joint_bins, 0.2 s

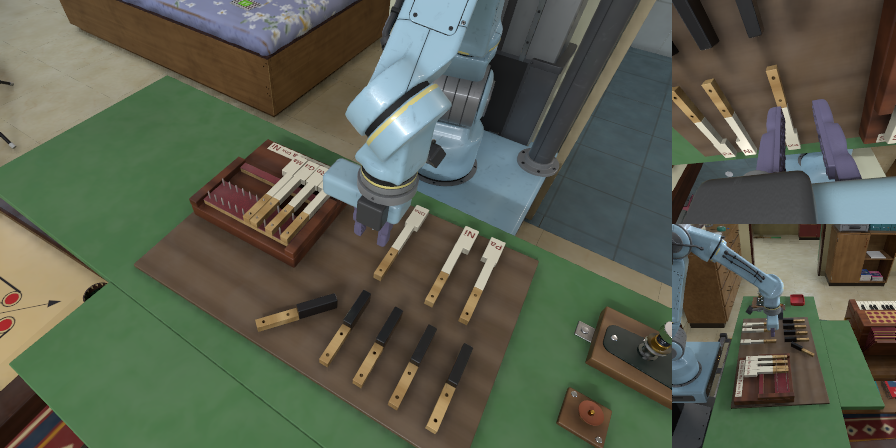R joints -13 14 -5 115 -14 60 -11, 466 65 89, 0 0 -100, 5 -100 0, 23. Torso joints 399. Camera 787 209 520, -54 -36 -76, -57 82 1

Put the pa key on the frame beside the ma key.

110 130 135 128 127 125 155 83 128
